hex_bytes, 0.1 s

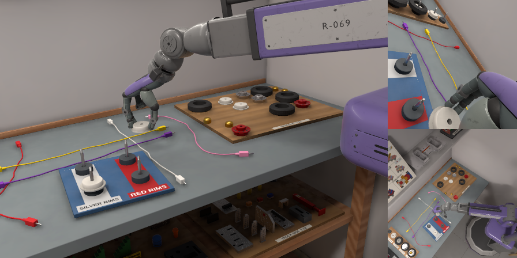R -145 345 912, 0 100 0, -91 0 41, 38, tips 15 18 122, 24 71 123, 6 72 123, -8 29 64, -17 31 56. Base. Camera 447, -1 37 93, 100 3 0

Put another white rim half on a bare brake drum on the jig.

8F78AD7F2800800800C138017E78007FE80F7F87FE80D800800800800800800800800800800
